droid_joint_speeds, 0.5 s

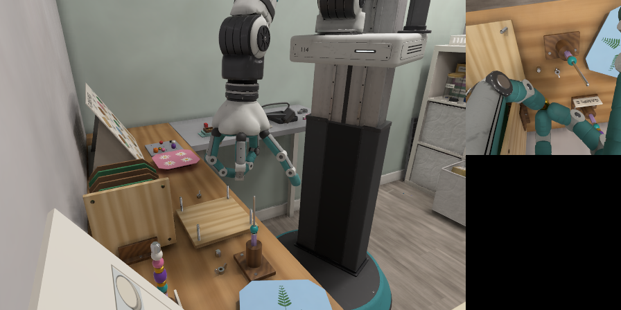R joints -10 49 95 0 31 2, 643 101 181, 10 2 -99, 99 13 10, 8, tips 0 -11 133, 104 -34 136, 7 10 132, -7 10 133, -104 -34 136. Torso joints 864. Camera 1028 454 444, -67 -64 -38, -68 73 -2

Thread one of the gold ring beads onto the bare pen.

[-0.15, 0.08, -0.19, -0.03, 0.11, 0.17, 1.00, 0.000, 0.000, 0.000, 0.000, 0.000, 0.000, 0.000, 0.000, 0.000, 0.000, 0.000, 0.000, 0.000, 0.000, 0.000, 0.000]
